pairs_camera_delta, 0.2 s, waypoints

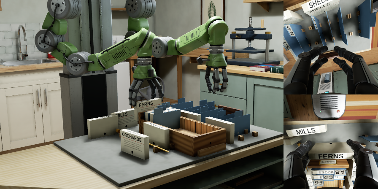R 15 24 1562, 3 98 19, 82 -13 56, 93, tips 18 -58 149, 18 51 150, -18 68 147, -18 -68 147. L 312 -25 1574, 2 98 18, -31 -16 94, 15, tips 18 15 146, 18 -16 146, -18 -16 147, -18 16 147. Base. Camera 446, -3 -98 -19

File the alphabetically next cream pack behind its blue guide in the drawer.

R: position x=+0 y=+0 z=+0 rotation rx=+0.0 ry=+0.0 rz=+0.0 thumb thumb_x=+0 thumb_y=+0 thumb_z=+0 index index_x=+0 index_y=+0 index_z=+0 middle middle_x=+0 middle_y=-16 middle_z=+4 ring ring_x=+0 ring_y=+15 ring_z=+4 | L: position x=+0 y=+0 z=+0 grip=+1 thumb thumb_x=+0 thumb_y=+1 thumb_z=+1 index index_x=+0 index_y=+0 index_z=+1 middle middle_x=+0 middle_y=+0 middle_z=+0 ring ring_x=+0 ring_y=+0 ring_z=+0 | base forward=+0 left=+3 turn_left=+0.0
